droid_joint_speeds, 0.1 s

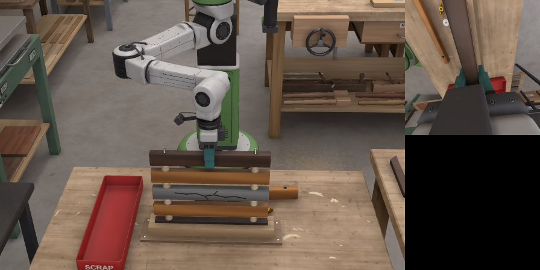R joints 48 88 -90 114 89 -91 -24, 832 9 1024, 0 0 -100, 100 0 0, 28. Torso joints 453. Base. Camera 2206 86 1967, -85 -6 -53, -6 100 -2

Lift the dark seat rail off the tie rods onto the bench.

[0.02, 0.11, 0.17, 0.04, 0.17, -0.11, 0.01, 1.00, 0.001, 0.000, 0.000, 0.00]
